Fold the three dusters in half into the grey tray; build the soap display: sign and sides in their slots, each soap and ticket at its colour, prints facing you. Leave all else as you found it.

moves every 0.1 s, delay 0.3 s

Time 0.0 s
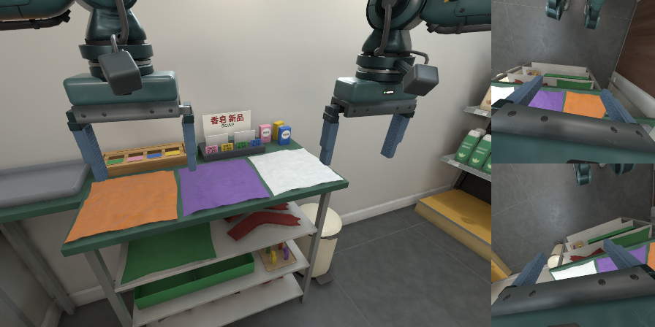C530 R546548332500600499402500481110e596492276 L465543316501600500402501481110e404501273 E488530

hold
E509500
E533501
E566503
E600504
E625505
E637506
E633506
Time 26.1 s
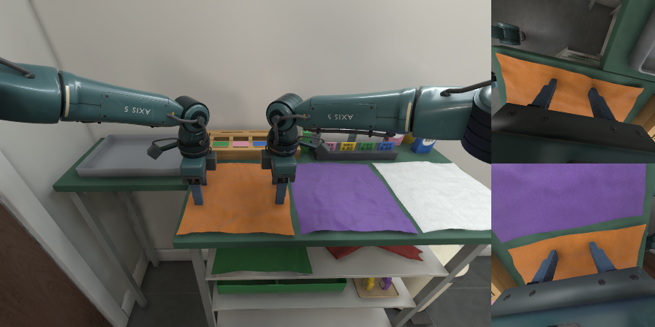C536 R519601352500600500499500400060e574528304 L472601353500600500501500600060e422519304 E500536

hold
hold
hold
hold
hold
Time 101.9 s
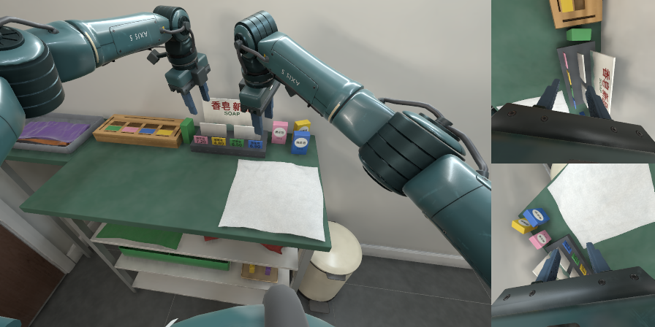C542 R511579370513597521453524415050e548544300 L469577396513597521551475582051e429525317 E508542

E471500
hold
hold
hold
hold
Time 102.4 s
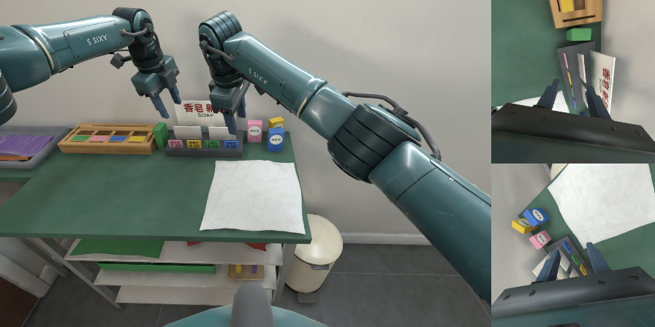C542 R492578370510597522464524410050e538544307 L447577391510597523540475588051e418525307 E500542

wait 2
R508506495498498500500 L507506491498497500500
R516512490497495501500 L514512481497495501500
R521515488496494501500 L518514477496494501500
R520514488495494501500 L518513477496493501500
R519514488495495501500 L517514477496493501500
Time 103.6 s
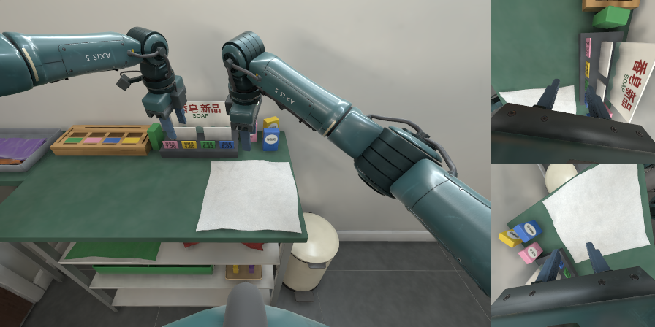C542 R503587363505599515475516404050e553555307 L456586377505599516528483595051e413523305 E500542

R520514488496494500500 L518514477496494500500
R520514488496494501500e525503496 L517514477496494500500
R520514488495495501500e527498496 L517514477496494501500
R520514488495495501500e526498495 L518513477496494501500
R520514488496494501500e523502494 L518513477495493501500
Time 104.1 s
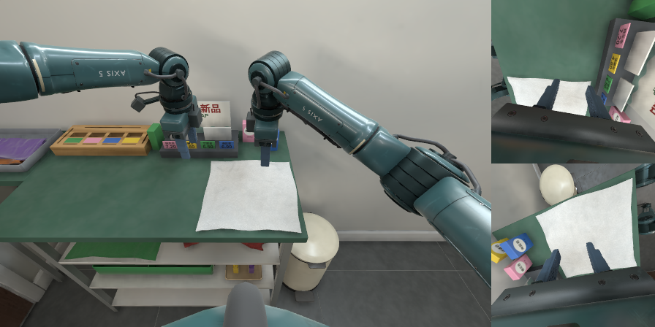C542 R513594356503600509486509401050e565562305 L465593364502600509516491598051e414523305 E500542

R519513489496495501500 L516513478495494501500
R511508493497497501500 L510509486497496500500
hold
R500500500
hold
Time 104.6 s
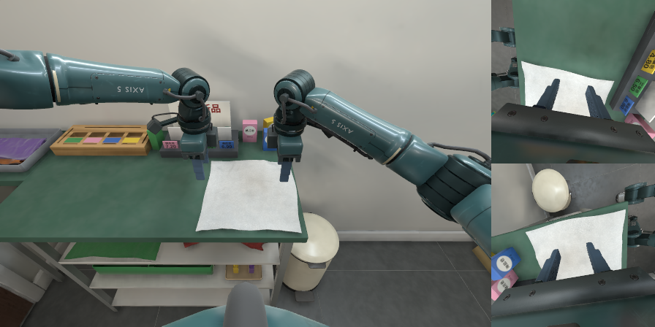C542 R523602350500600501496501400050e578563301 L473600352500600501505499600051e417524306 E500542

hold
hold
R501507500 L502507501
R503514500 L504514501
R505519500500500499500 L505518501
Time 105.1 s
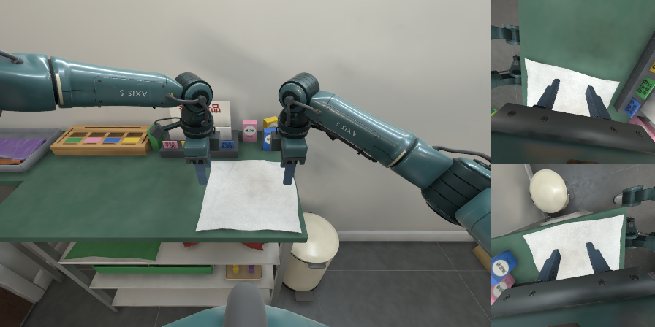C542 R524602349499600500496500400050e579564301 L474601351500600500503500600051e418524306 E500542

R505518500 L505518501
R504518500 L504517501501501500500
R504517501 L504517502
R505518500 L505517502
R505517500 L505517501
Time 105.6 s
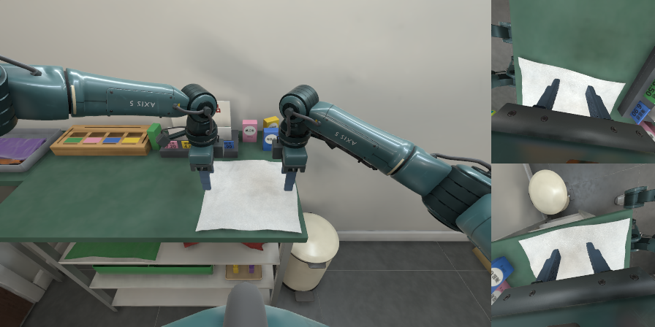C542 R526609349500600500496500400050e580566299 L476608351500600500503500600051e420528308 E500542

R502512500 L503512500
R500507500 L500507501
R500505500 L499506500
R500504500 L500505500
L501503500
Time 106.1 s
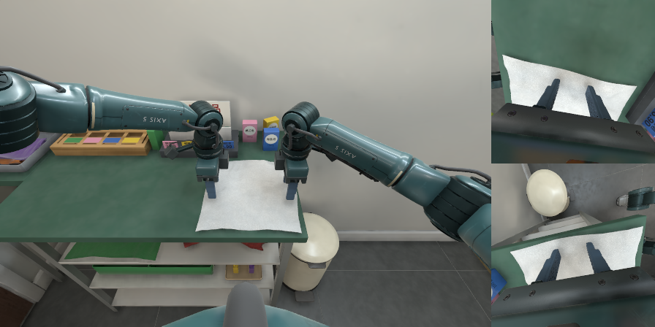C542 R528618349500600500496500400050e582570297 L478616352500600500504500600051e423533309 E500542

R500501500
hold
R500500500
hold
hold
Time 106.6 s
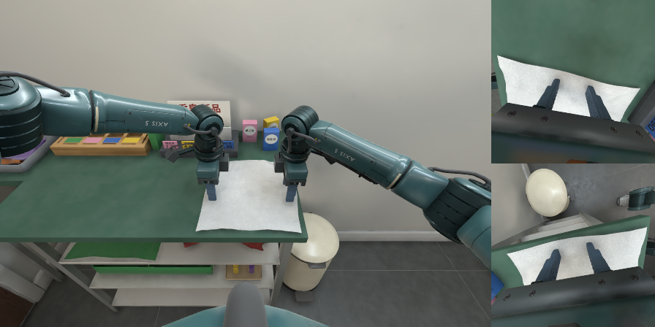C542 R528619349500600500496500400050e581571297 L478618352500600501504499600051e423534309 E500542

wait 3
R500501500
R500502500 L500502499
R500503500 L500503499
R500503500 L500504500
R500504500 L500504500
hold
hold
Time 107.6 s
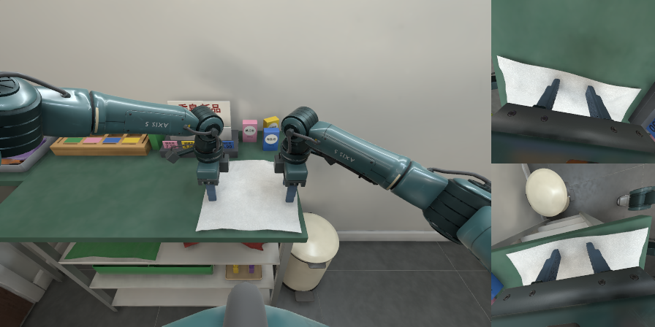C542 R528620349500600500496500400050e581571297 L478619351500600501504499600051e423534309 E500542

R500504500
hold
hold
R500504500500500500497 L500504500500500500497
R500503500 L500504500500500500497
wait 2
R500504501501500500496 L500504501500500500495
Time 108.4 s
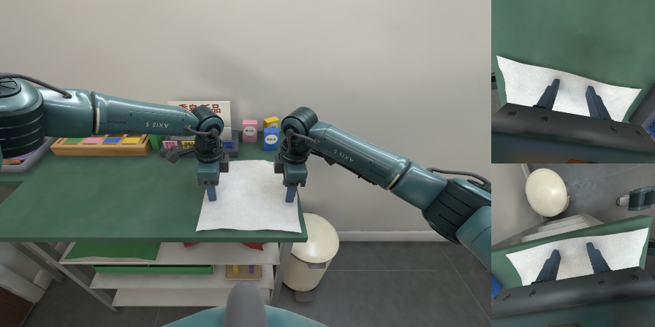C542 R528620349500600500496500400049e581571298 L478619352500600500504500600049e423535310 E500542

hold
L500503501
R500504501500500500500
R500503501500500500495 L500504501500500500496
hold
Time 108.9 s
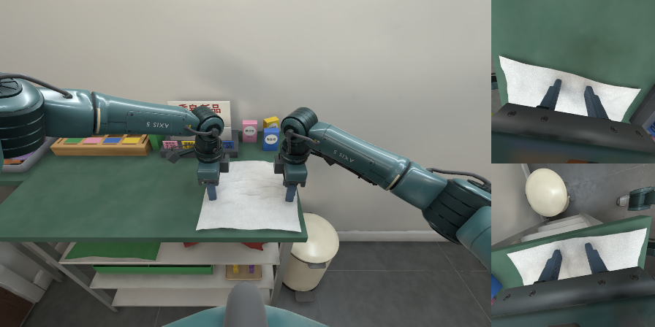C542 R528620349500600500497500400045e581571298 L478619352500600500504500600044e424535310 E500542

hold
hold
R501504501501500500496 L500504501500500500496
hold
hold
hold
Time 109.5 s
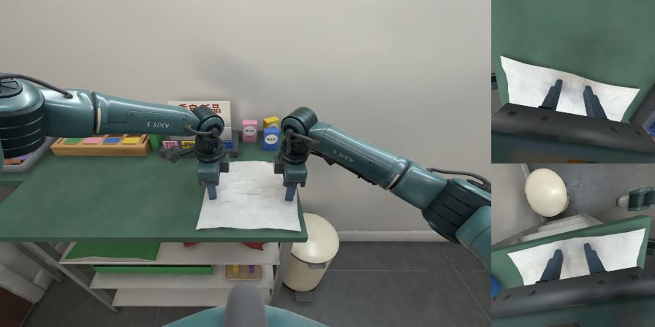C542 R528620349500600500497500400037e581571298 L478619352500600500504500600038e424535310 E500542

R501504501500500500497 L500504501500500500496
hold
hold
hold
R501503502501500500495 L500504500500500500496
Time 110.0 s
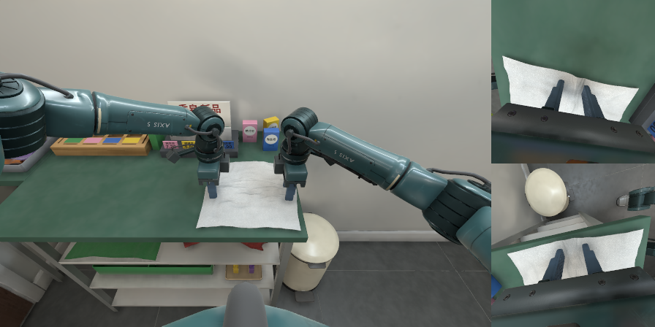C542 R528620349500600500497500400035e581571298 L479619352500600500504500600035e424535310 E500542

hold
R501504501
hold
R501504502500500500496 L500504501500500500495
hold
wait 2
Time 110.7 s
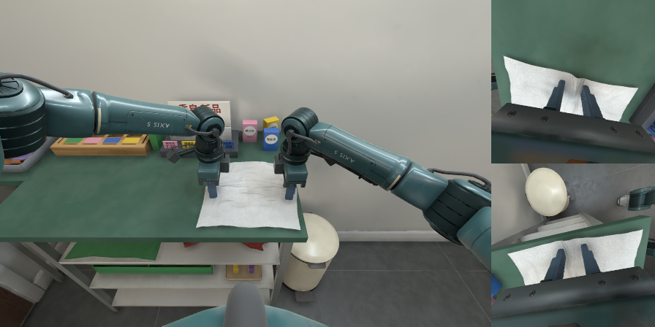C542 R528620349500600500497500400028e582571297 L479619352500600500504500600028e424535310 E500542

R501504501501500499496 L499504501500500500496
hold
hold
hold
R501503501500500500496 L499504500500500500496
hold
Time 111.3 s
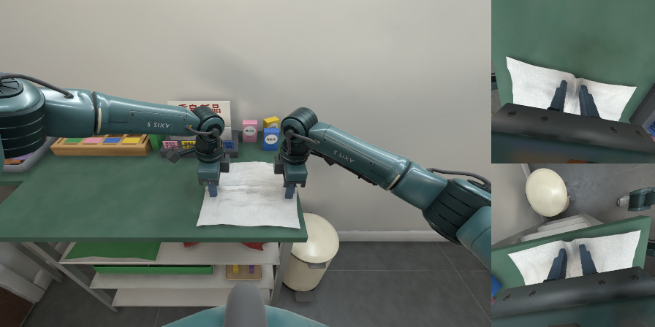C542 R528620349501600500497500400024e581571297 L479619352500600500504500600024e424535310 E500542

R501504502
hold
R501504501500501500496 L500504501500500500496
hold
R500503501
hold
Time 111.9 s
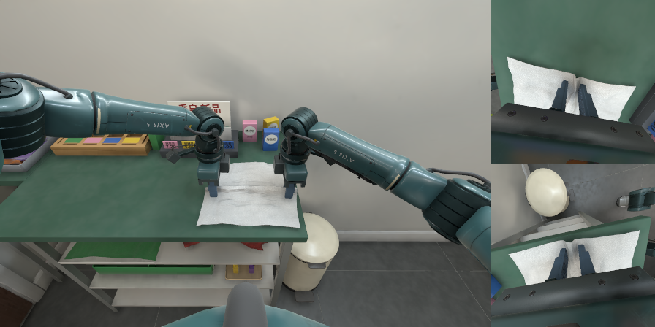C542 R528620349500600500497500400018e581571298 L479619352500600500504500600018e424535310 E500542

R500504501500500500496 L499504501500500500496
hold
hold
hold
R501504500500500500496 L499504501500500500496
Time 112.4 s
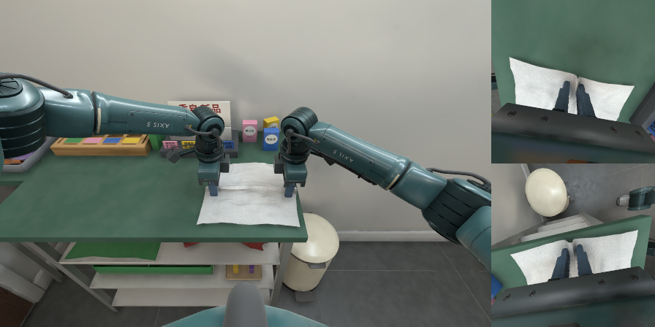C542 R528620349500600500496500400014e581571298 L479619352500600500504500600014e424535310 E500542

hold
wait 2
R501504501500500500497 L499504500500500500497
hold
R501504500
hold
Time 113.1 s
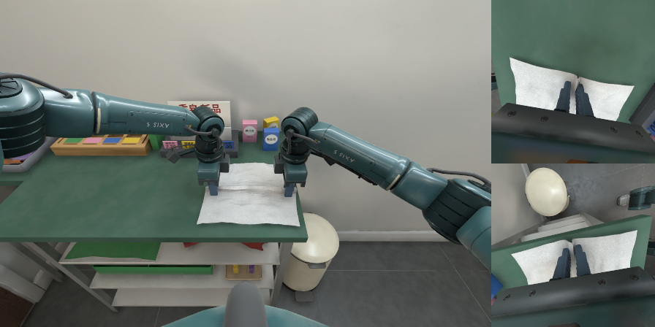C542 R528620349500600500496500400011e581571297 L479619352500600500504500600011e424535310 E500542

R501504500500500499497 L500504500500500500497
hold
R501504499500500499504 L499505499499500500504
hold
R500504499499500500495 L499504499499500501495
hold
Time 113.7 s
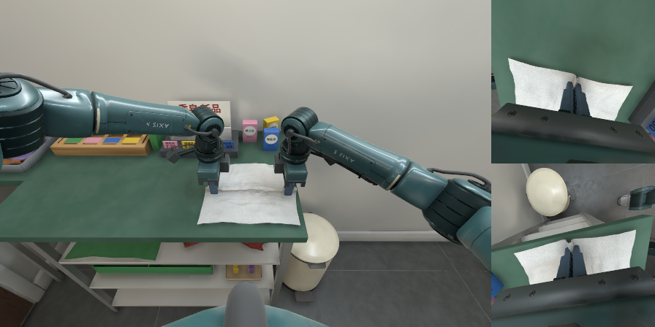C542 R528620349500600501496501400003e581571297 L479619352500600501504499600003e424534310 E500542

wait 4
L500505499
hold
hold
L499504499
hold
hold
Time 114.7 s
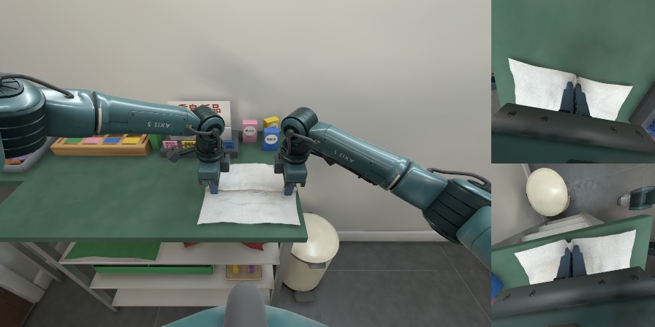C542 R528620349500600501496501400003e581571297 L479619352500600501504499600003e424535310 E500542

R501505499
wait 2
R501500499 L500500499499499500500
R501496499 L499496499
R500492500 L499492499
R500489500 L499489499
R500489500500499500500 L500489500
R500489500 L500489500500499500500
R500484500500500500500 L500485500501499499500
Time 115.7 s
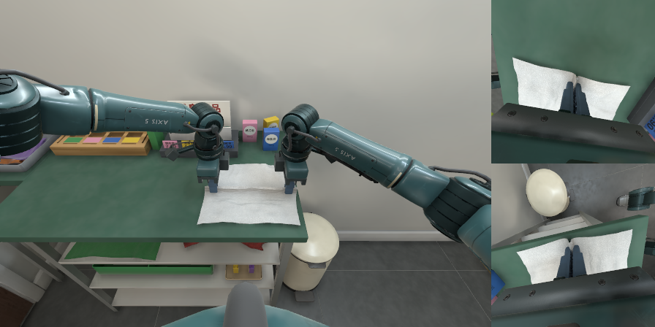C542 R528618349500600500496500400002e582570297 L478617351500600500503500600003e423534309 E500542

R500479500501500500500 L500479500
R500477501502500500500 L500477500502500500500
R500477501502500500500 L500477500
R500477501502500500500 L500477501502500500500
R500477500 L500477501502500500500
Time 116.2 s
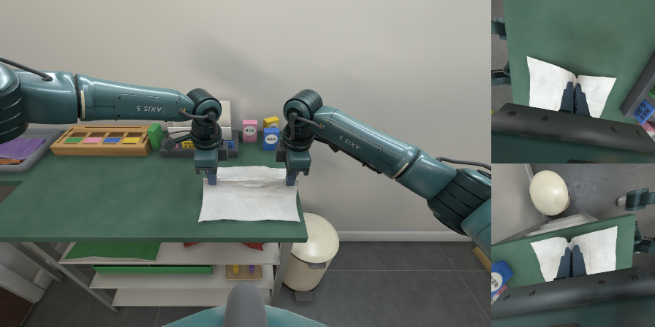C542 R528608349500600501497501400002e582566299 L478607351501600502503498600003e421528308 E500542

R500477500502500500500e503486503 L500477501502500500500
R500476500502500500500e505479504 L500476501
R501477501502500500500e506475504 L500477500502500500500
R501477501502500500500e505477503 L500477500503500500500
R500474503504500500500e504480502 L500474502504500500500
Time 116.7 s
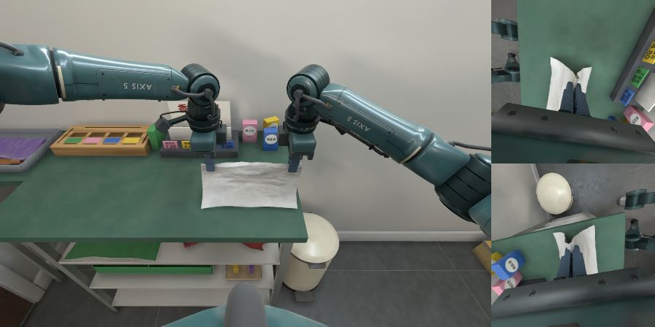C542 R528595349500600505497505400002e584559300 L478594352501600505503495600003e419521306 E500542

R500472504507500500500e503486501 L500472504506500500500
R500471505508500500500e502487501 L500471506508500500500
R500471506508500500500e502484501 L500471506508500500500
R500471506508500500500e502481501 L500471506508500500500
R500473506507500500500e503479500 L500473505507500500500
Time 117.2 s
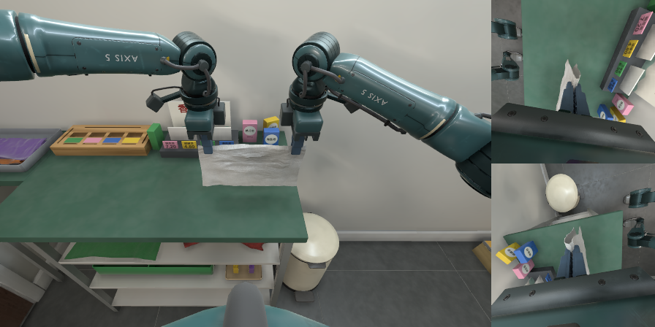C542 R528583351500599513497513401002e586550301 L478582353501599513503487599003e418515304 E500542

R500483503505500500500e504484499 L500483503505500500500
R500494501e502494499
hold
hold
hold
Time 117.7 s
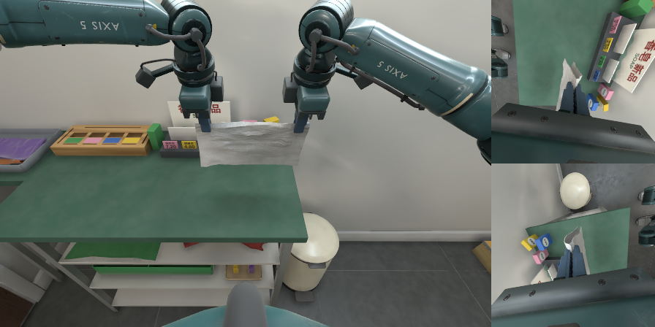C542 R528571353501597524498524403002e587541302 L478569355501597524503476597003e416508300 E500542

L500500500
hold
hold
hold
hold
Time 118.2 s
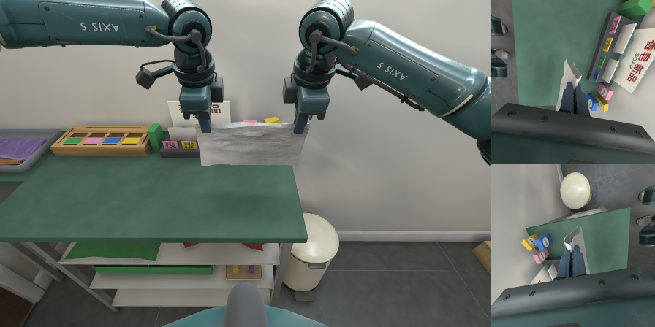C542 R528571353501597524497524403002e587541301 L478570355501597524503476597003e416508300 E500542

hold
hold
hold
hold
hold
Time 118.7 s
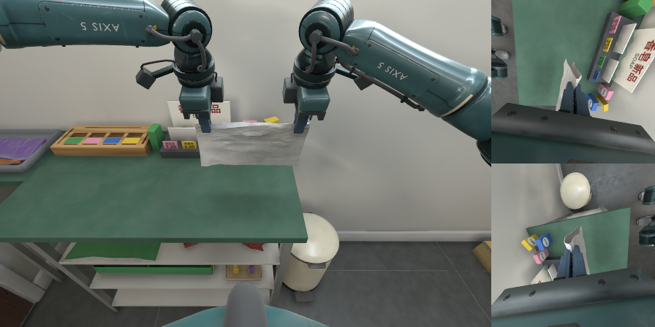C542 R528571353501597524497524403002e587541301 L478570355501597524503476597003e416508300 E500542

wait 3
B501501501
B502504502
B504508503
B505511505
B507514506
B508517508
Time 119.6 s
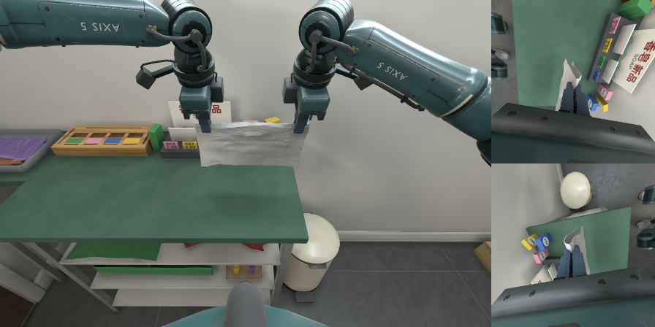C542 R528571353501597524497524403002e587541301 L478570355501597524503476597003e415508300 E500542

B510520509
B511522510
B512524511
B513527512
B514529514
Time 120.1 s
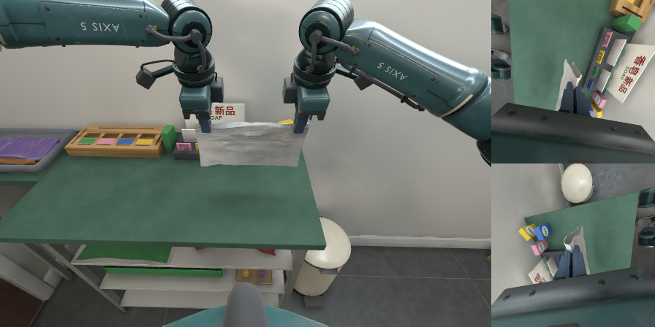C542 R528571353501597524497524403002e586541302 L478570355501597524503476597003e414508301 E500542

B516531515
B517533515
B517535516
B517537516
B518538517
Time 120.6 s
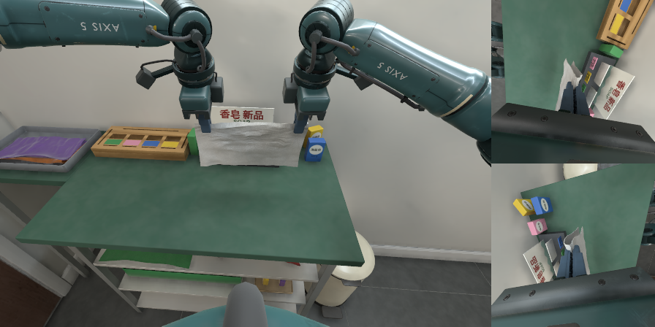C542 R528571353501597524497524403002e587541301 L478570355501597524503476597003e416508300 E500542

B519539518
B520540519
B520540518
B520540518
B519541519
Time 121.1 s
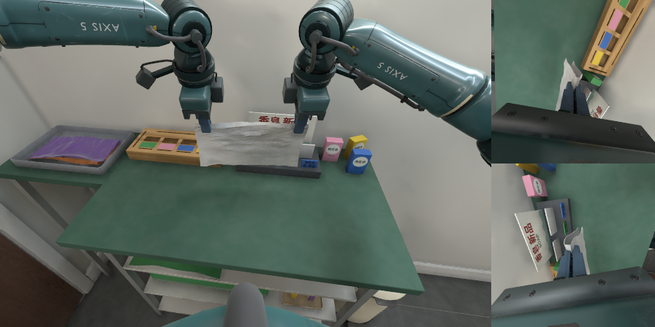C542 R528571353501597524497524403002e587541301 L478570355501597524503476597003e416508300 E500542

B519541519
B519540518
B519539518
B519538518
B519538517
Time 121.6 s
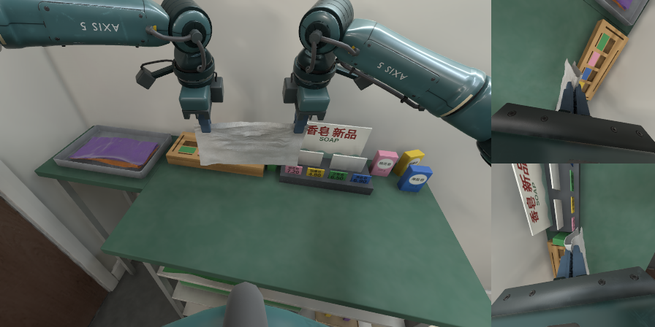C542 R528571353501597524497524403002e585541303 L478570355501597524503476597003e413508301 E500542

B518536516
B517535516
B516533515
B515531514
B514529513
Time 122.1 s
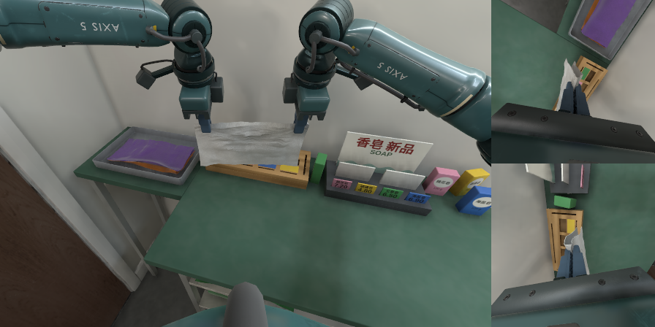C542 R528571353501597524497524403002e587541301 L478570355501597524503476597003e416508300 E500542

B513527512
B512524511
B511521510
B510519509
B508516508
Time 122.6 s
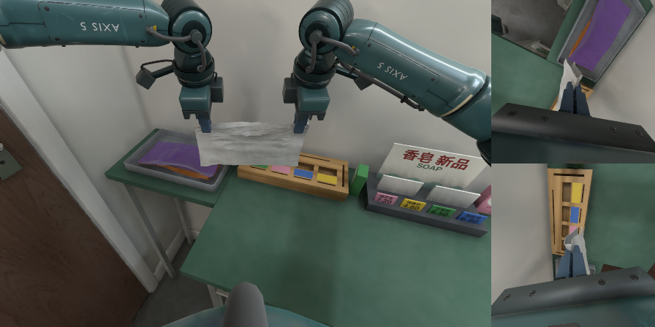C542 R528571353501597524497524403002e587541301 L478570355501597524503476597003e416508300 E500542

B506513506
B505510505
B504507503
B502504502
hold
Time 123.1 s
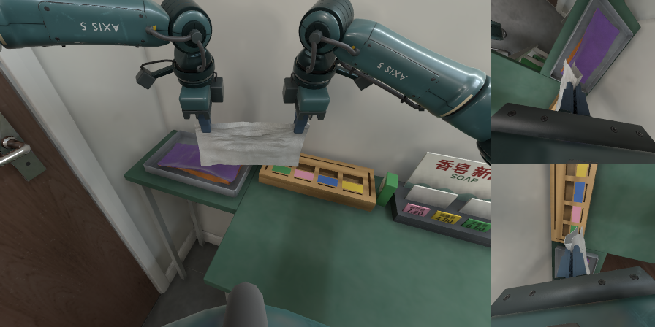C542 R528571353501597524497524403002e587541301 L478570355501597524503476597003e416508300 E500542

hold
hold
hold
hold
hold
